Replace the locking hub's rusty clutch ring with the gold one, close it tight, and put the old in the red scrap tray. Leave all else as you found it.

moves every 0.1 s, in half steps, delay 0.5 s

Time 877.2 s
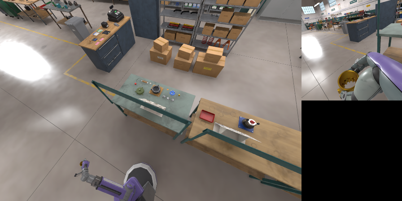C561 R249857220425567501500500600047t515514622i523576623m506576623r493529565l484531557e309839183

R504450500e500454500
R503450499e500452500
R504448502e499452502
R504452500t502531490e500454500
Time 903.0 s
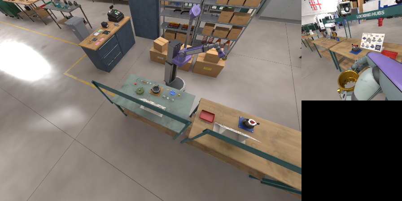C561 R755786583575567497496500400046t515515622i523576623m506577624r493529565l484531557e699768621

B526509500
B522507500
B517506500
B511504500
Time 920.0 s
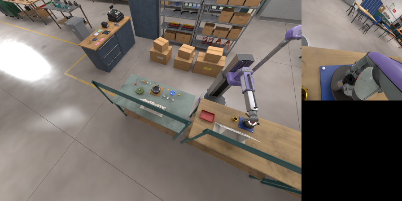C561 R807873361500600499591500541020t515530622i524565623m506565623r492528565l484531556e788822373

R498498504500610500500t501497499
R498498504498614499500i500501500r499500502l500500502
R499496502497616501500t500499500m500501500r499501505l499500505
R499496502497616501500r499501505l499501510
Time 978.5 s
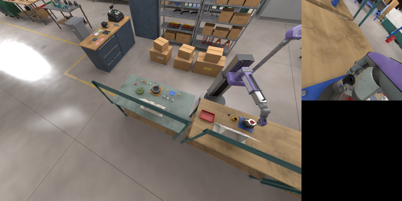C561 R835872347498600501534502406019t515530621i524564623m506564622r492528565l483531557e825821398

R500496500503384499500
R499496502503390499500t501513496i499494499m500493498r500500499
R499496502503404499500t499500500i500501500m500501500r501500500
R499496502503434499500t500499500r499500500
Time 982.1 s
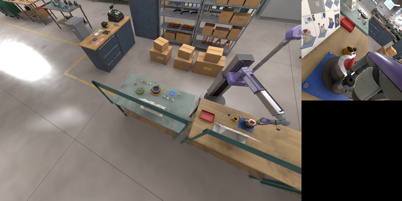C561 R835872347500600500416500554024t514526622i524565623m506565623r491531578l482532570e856821360

R498496504498390499500t502521492i499487497m500487495r500499496l502499496
R498496504497386501500t502524491i498486496m500486494r500499496l502500496
R499496502497384501500t502525490m499485494r500499496l501499496
R499498502498384499500r500499496l501499496
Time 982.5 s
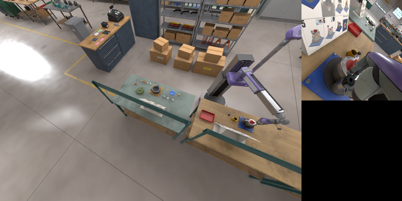C561 R835872347500600501406500534020t515529622i523564623m506564623r491531577l482532569e857821364

R498498504498386499500r500499496l500499496
R498496504498386499500
R498496504499386497500r500499496
R496496503497386496500
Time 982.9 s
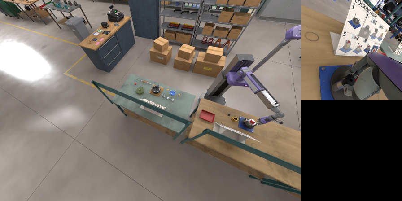C561 R835872347500600501410500457019t515529622i524563623m506564623r492530573l484531563e855821384

R496496503497386496500r500500496l500501499
R496496503499386497500
R496496503499384497500
R497496501500384496500r500500497
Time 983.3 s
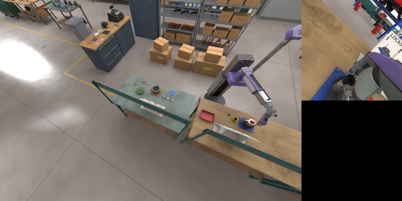C561 R836872347499600501472501404019t514530622i524563623m505563623r492529569l484530559e840821399

R497496501502384496500
R497496501502384496500
R497496501502384496500
R497496501501384498500
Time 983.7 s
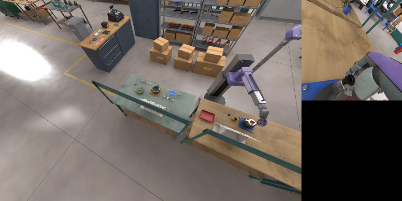C561 R835872347498600500551501414019t515530622i524563623m505563623r492528566l483531557e822821396

R497496501503390499500t500513495i499493498m500493497r500500499
R497496501503406499500t499500500i500499500m500501500r500500501l501500500
R497496501503436499500t500499500i500501500r500500501l501500500
R499496502503474499500r500500499l499500500
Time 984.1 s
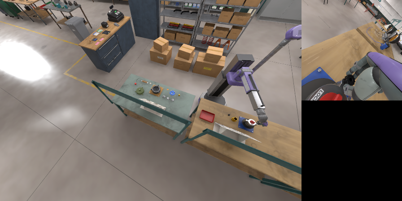C561 R835872347499600499598501479019t515530622i524563623m505563623r492528565l483531557e811821378

R499496502502514501500t500499500i499500500m500500499r500500499l499500500
R498496504502552501500i499500500m500501500
R498498504502582501500t499495500i500504500m500505500r500500501l501500501
R496498503501600498500i500505500m500507500r500501506l501500505
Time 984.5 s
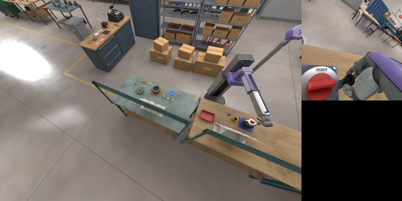C561 R835872347500600499587501549021t515529622i524565623m505565623r492528565l483531557e813821358

R496498503498610499500t500497500i500505500m501505500l500501509
R498496504498616499500t500501500i500502500m501502500r500500506l500500506
R500496504498618499500m501499500r499502507l500500506
R501498503498616499500i500499500r499502505l500500505
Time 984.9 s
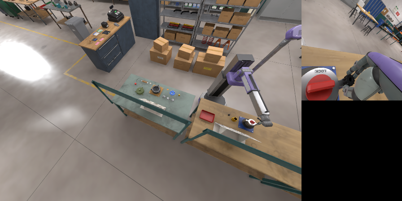C561 R835872347500600500592501540024t515527622i524566623m505566623r492528565l482531556e813821358

R500498504497614501500r499502504
R498498504497616501500r500501502
R501496503497614501500l500501502
R502496501499614502500l500501502
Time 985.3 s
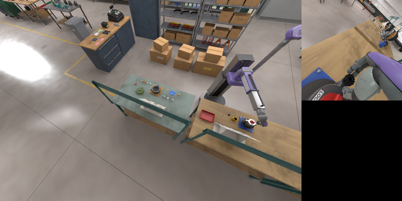C561 R835872347499600501594501465033t515523622i524571623m506572623r492529571l483531563e810821378

R501496503499616502500l500501502
R499496502498616504500l500501502
R500498500498616504500
R498498499500616504500
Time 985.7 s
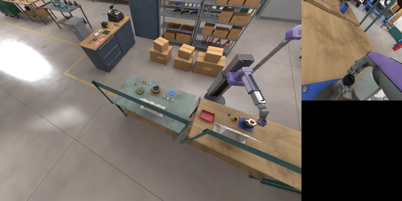C561 R835872347500600501537501407031t515525622i524571623m507571623r491531577l482531568e821821396

R497498501501618503500
R497496501501618503500
R499496502501610503500t500504500i500495500m500496500
R499496502504596502500t500505500i500493500m500494500
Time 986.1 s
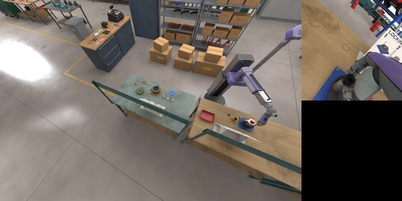C561 R835872347501600501448501414031t515525622i524570623m507571623r492531578l482532570e840821399

R499498502504570502500t500505500i500493500m500494500
Rt500500499i500493499m500494500
R499498502502510501500t501506498i499496499m500497498
Rt503517494i498492498m499492496r500499497l501500498
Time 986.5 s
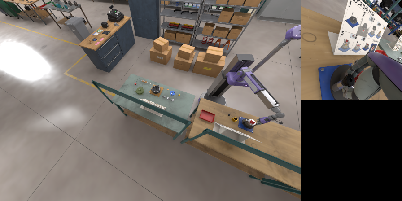C561 R835872347501600499402501481031t515525622i524570623m507570623r492531578l482532570e855821384

Rt504527490i498488497m499488494r500499496l501499496
R499494502500492500500t504528489i498485496m499486494r500499496l502499496
R498492504500476500500r500499496l502499496
R498490504500456500500r500499496l501500496
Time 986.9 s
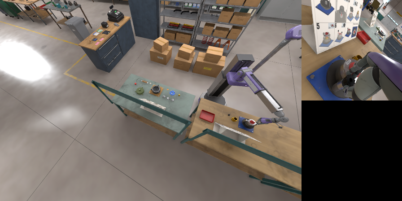C561 R835872347500600500402500520023t514527622i524564623m507565624r492531578l482532570e858821370

R498492504498438499500i497486496r500499496l501499496
R498492504498420499500r500499496l501499496
R496492503498402499500r500499496l501500496
R497492501500390500500
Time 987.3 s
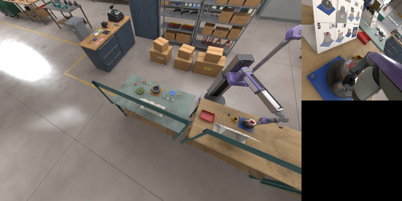C561 R836872347500600500401500517019t514530621i525563623m506565623r492530575l483531566e858821370

R498492504498384499500r500499496l500500498
R498492504498386499500
R498492504496386498500r500500496l500500498
R497496501499386497500
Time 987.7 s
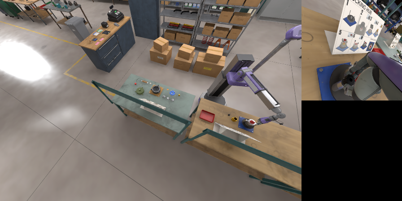C561 R835871347500600500403500477019t515530622i525563623m506564622r492529571l484530561e856821382

R497498501499386497500
R497496501497394496500r500500497
R496496503497408496500
R497496501499436497500
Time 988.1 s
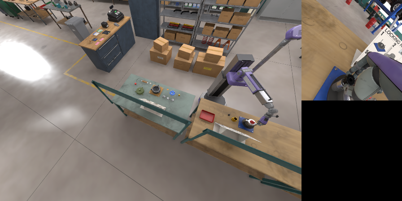C561 R836871347499600501459501409019t515530622i524563623m506564622r492528567l484530558e843820398

R497496501500468496500
hold
hold
hold
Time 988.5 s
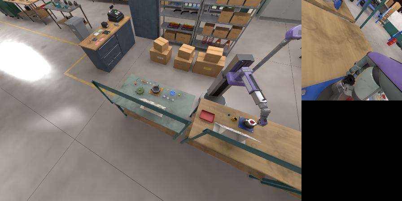C561 R835871347498600500536501407019t515530622i524563623m506564622r492528565l483531556e825820398

R499494502
R499488502
R498480504500502500500t502525489i497485496m500488495
R502478505500504500500
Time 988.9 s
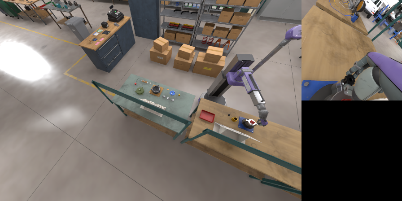C561 R835871347500600500555500417019t515530622i524563623m506564622r492528564l483531556e818820394

R518490510500514500500
R535510515500526500500
R558536523500534500500
R572554528500536500500
R580564530499538502500
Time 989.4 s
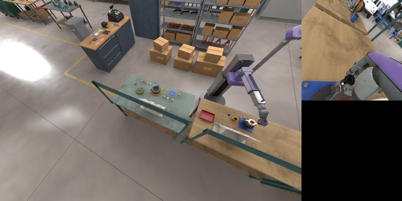C561 R835869347500600500555500416019t515530622i524563623m506564622r492528564l483531556e818818394

R579566531499538502500
R573566529500538500500
R562566525498538499500
R541562518498538499500
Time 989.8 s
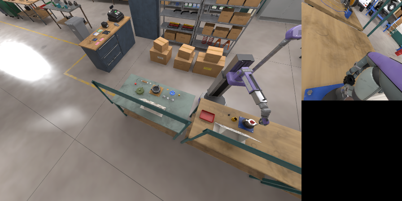C561 R842871350500600500540500408019t514530621i524563623m506564623r492528564l483531556e827820399

R521560511500534500500
R507552504500524500500
R502542501500514500500
R499526502
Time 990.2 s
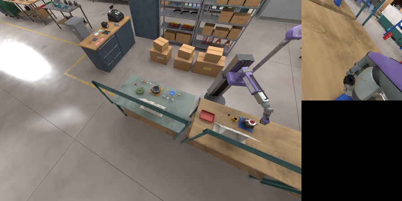C561 R857883355500600500517500401019t514530621i524563623m506564623r492528564l483531556e847832407

R498514504t502519493i498489497m500491496
Rt500507498i499496499m500497499r500500499
R497500501t500499500i500501500m500501500r500500501
Rr499500500
